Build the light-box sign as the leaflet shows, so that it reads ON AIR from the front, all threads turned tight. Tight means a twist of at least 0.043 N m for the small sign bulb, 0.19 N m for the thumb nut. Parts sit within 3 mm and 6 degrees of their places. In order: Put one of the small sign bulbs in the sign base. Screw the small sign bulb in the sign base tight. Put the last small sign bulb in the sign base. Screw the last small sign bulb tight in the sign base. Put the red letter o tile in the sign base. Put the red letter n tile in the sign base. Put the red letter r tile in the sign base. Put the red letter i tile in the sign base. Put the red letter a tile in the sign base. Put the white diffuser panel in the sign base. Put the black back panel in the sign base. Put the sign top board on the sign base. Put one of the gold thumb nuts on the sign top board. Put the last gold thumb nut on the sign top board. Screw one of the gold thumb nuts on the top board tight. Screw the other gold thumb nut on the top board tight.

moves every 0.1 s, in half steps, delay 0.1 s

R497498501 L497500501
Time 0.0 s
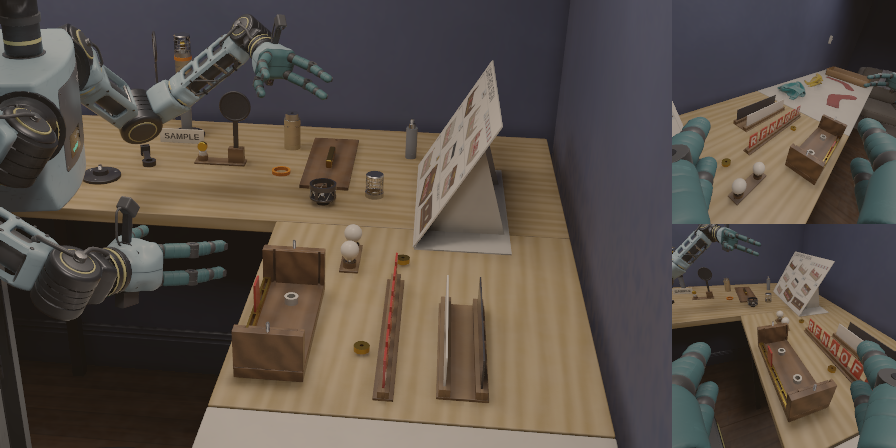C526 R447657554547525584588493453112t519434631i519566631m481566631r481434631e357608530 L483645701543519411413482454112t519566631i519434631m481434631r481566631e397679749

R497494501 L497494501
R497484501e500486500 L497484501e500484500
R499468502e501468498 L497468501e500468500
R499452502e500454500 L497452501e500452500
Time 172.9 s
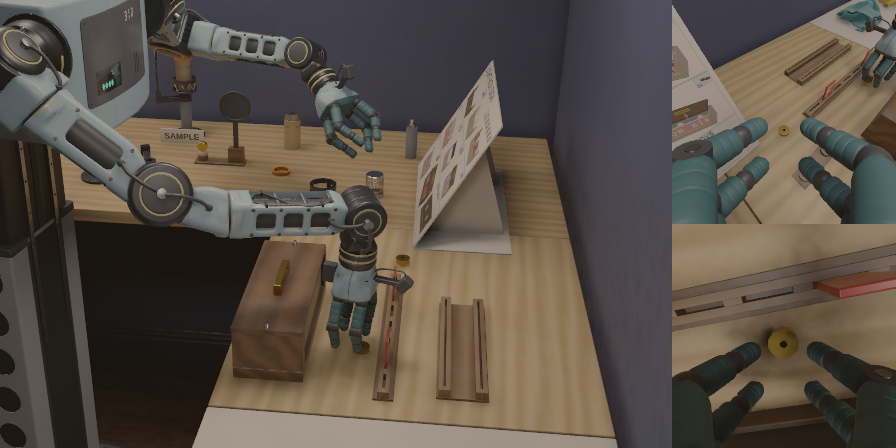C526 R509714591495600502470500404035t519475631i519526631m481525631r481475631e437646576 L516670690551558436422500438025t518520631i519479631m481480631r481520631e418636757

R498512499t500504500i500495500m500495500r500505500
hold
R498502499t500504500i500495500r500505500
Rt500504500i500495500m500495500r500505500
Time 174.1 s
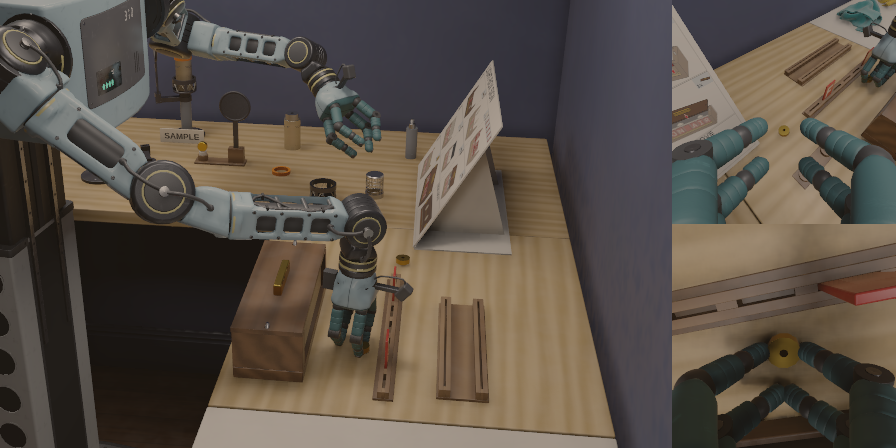C526 R509717591495600501470500404020t519482630i519518631m481506626r481494626e438645578 L516670690551558436422500438025t518520631i519479631m481480631r481520631e418636757

R497424498t500517494i500473488
R497396498
R494376494500494500500e501490466
R492368489500486500500
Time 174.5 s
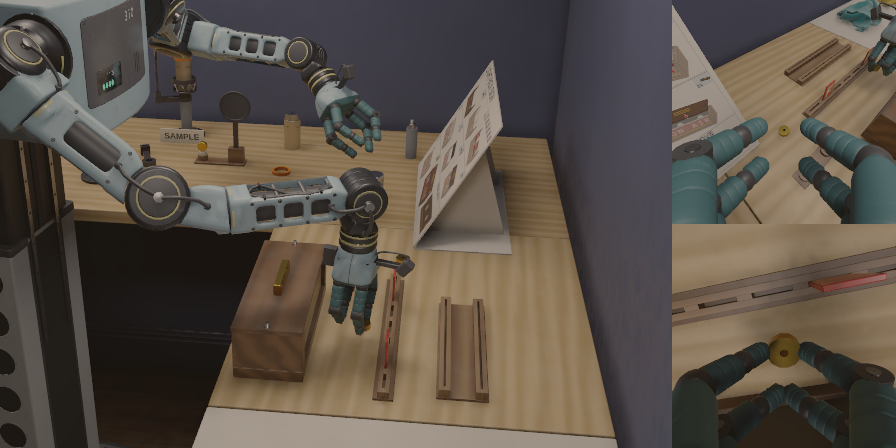C526 R509704591495600502471500404020t519482630i519518631m481506626r481495627e437646575 L516670690551558436422500438025t518520631i519479631m481480631r481520631e418636757

R485386473500466500500t500516494i500474488m500488494r500512494
R477418455500442500500
R461454439499420502500t500515494i500475489m500489495r500511495
R443480434499410502500m500490495
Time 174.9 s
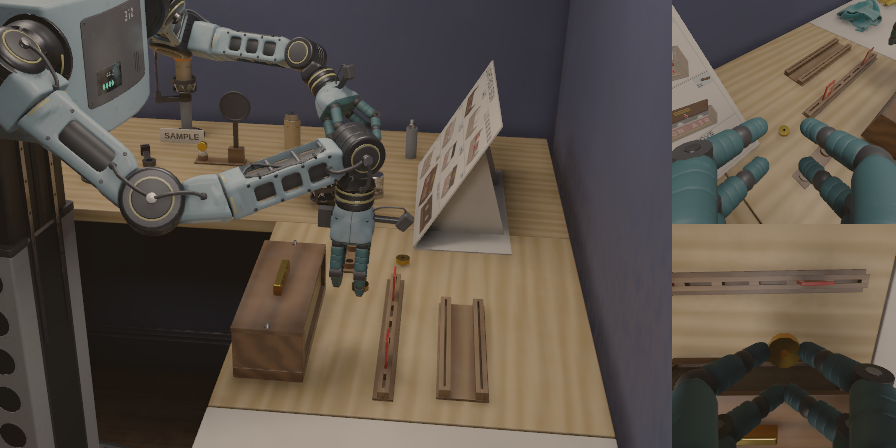C526 R507686586496600500493500400020t519482630i519518631m481506627r481494627e437644567 L516670690551558436422500438025t518520631i519479631m481480631r481520631e418636757

R421494433499408502500t500514495i500476490r500510495e439512416
R398498436499410502500m500491495e422504394
R381500443499414502500i500477490r500509495e410482378
R371502448498420503500e405464376
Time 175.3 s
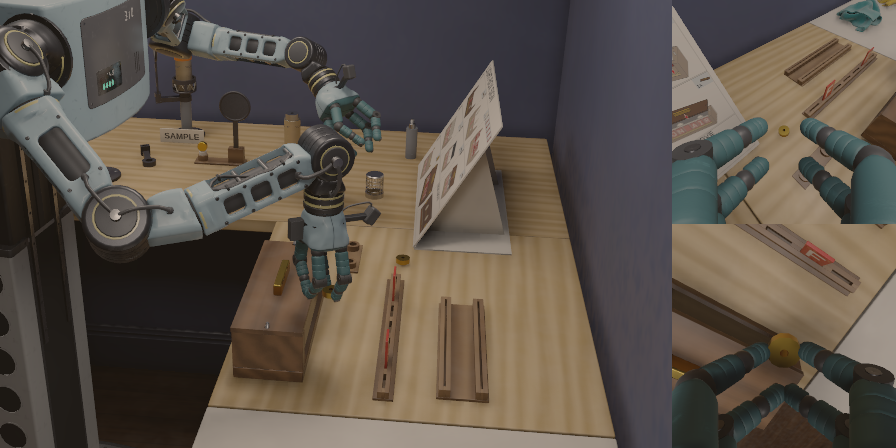C526 R494684575497600497545498411020t519482630i519518631m481506627r481494627e427646553 L516670690551558436422500438025t518520631i519479631m481480631r481520631e418636757

R382512457499434506500e412462400
R407526469499452506500t500513495i500478491m500492496r500508496
R442532481502470505500
R471528491503484504500
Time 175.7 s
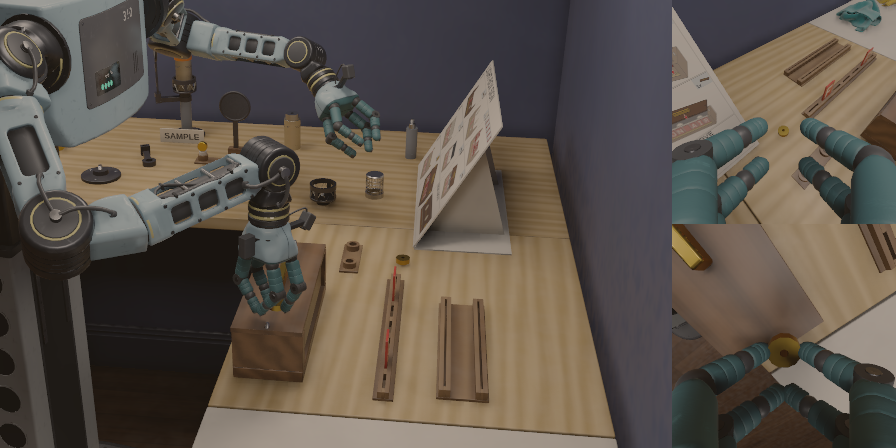C526 R476687567497600494575498434020t519482630i519519631m481506627r481494627e412641534 L516669690551558436422500438025t518520631i519479631m481480631r481520631e419636757

R489518496r500509496
hold
R497504498
hold
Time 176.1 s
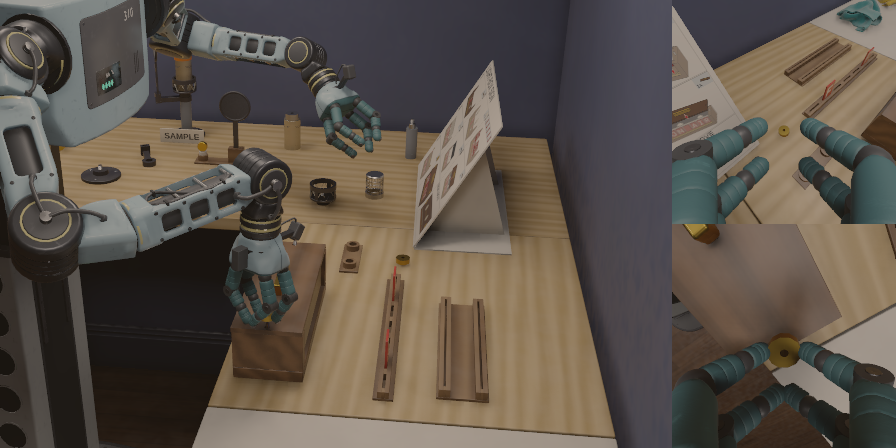C526 R474690567496600495578500437020t519482630i519519631m481506627r481494627e409641533 L516670690551558436422500438025t518520631i519479631m481480631r481520631e419636757

R498500499
hold
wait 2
R498498499498500499500
R497498501
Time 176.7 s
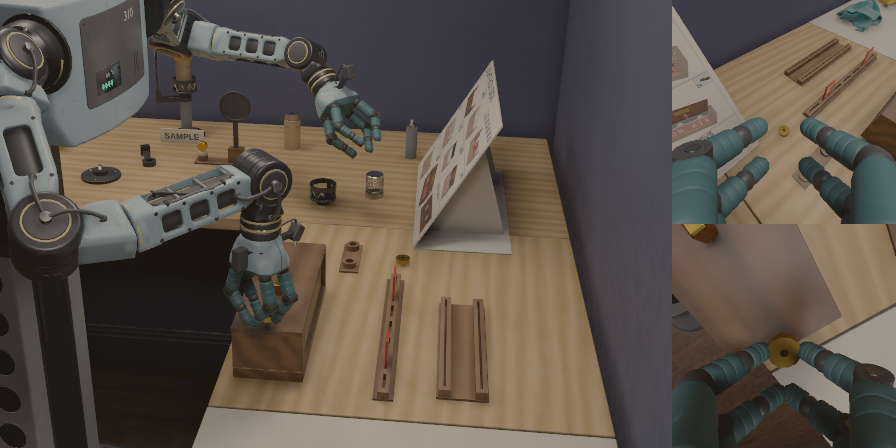C526 R474690567496600495578500437020t519482630i519519631m481506627r481494627e409641533 L516670690551558436422500438025t518520631i519479631m481480631r481520631e419636757

R497498501497500498500
R497502501
R497506501
R497508501
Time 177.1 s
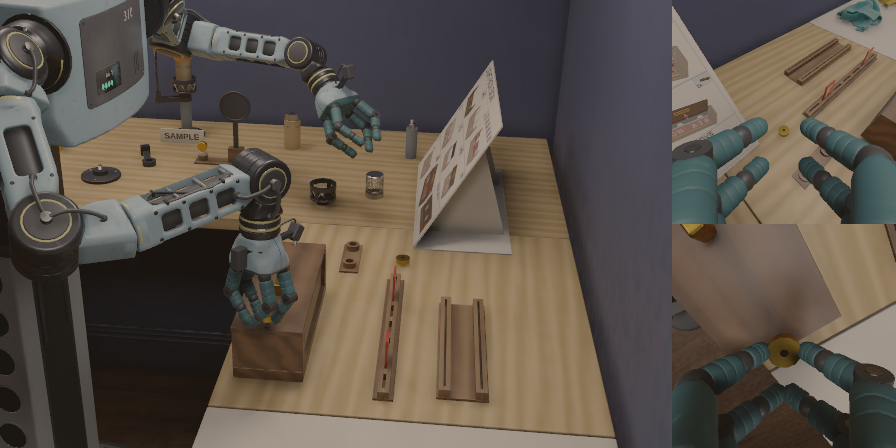C526 R474690567497600493578498437020t519482630i519519631m481506627r481494627e409641533 L516670690551558436422500438025t518520631i519479631m481480631r481520631e419636757

R498506499
R498506499
R498506499
hold
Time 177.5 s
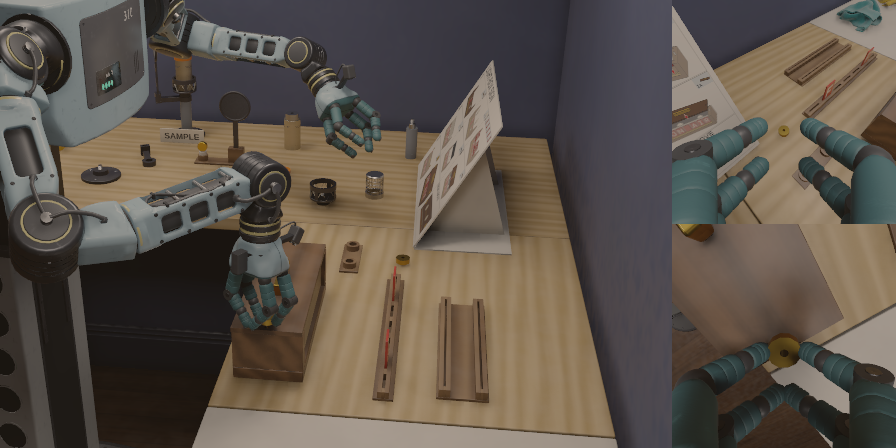C526 R474692567497600493578498437020t519482630i519519631m481506627r481494627e408642533 L516670690551558436422500438025t518520631i519479631m481480631r481520631e419636757

R498504499
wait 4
Rt500506498i500489496m500496498r500504498
Rt500501500i500501500m500501500r500501500
Rt500498500i500502500m500502500r500498500
Rt500496500i500504500m500504500r500496500
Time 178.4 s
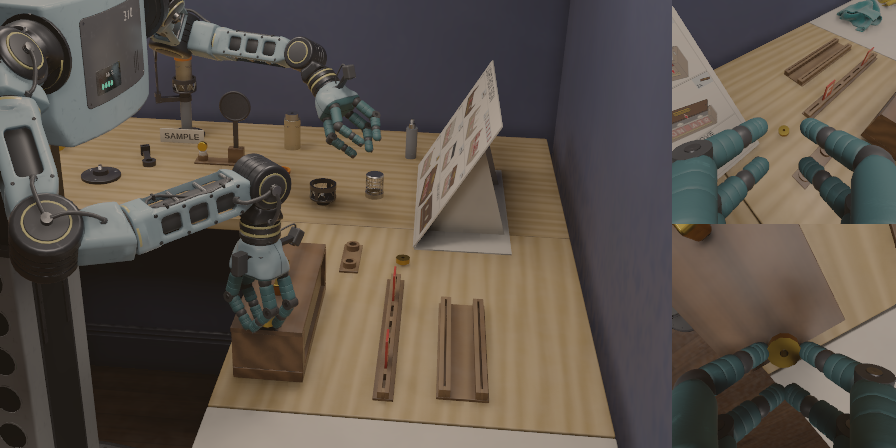C526 R474692567497600493578498437023t519481631i519520631m481507627r481494628e408642533 L516670690551558436422500438025t518520631i519479631m481480631r481520631e419636757

Rt500493500i500506500m500511502r500487502
Rt500493500i500506500m500513503r500486503
Rt500497501i500503500m500512503r500487503
R497498501m500509502r500491502
